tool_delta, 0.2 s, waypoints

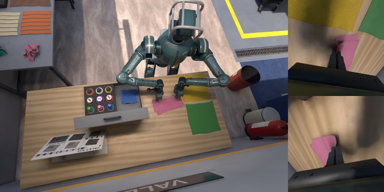R 246 1257 388, 6 93 -35, -15 36 92, 2. L 433 1258 419, 5 94 -35, 15 -35 -92, 3. Base. Camera 1287, 9 94 32, 99 -10 0

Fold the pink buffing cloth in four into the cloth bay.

R500500500500500500528 L500500500500500500528 B500500500
